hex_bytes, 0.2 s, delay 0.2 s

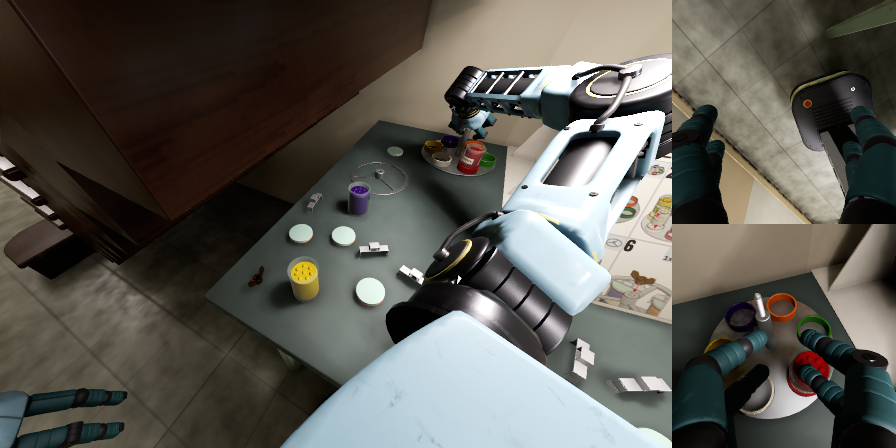R 411 303 693, 55 63 55, 70 1 -71, 28, tips 18 -22 131, 19 22 131, -19 22 131, -19 -22 131. L -351 390 1, 0 100 0, 89 0 45, 112, tips 19 66 131, 19 -66 131, -19 -66 131, -19 66 131. Base. Head -47 46. Camera 439, 0 72 69, 100 0 0

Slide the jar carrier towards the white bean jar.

8017FA7FA800800800BFB800800800800800800800800800800800800800800800800800800000800800800800800800800800800800800800800800800800800
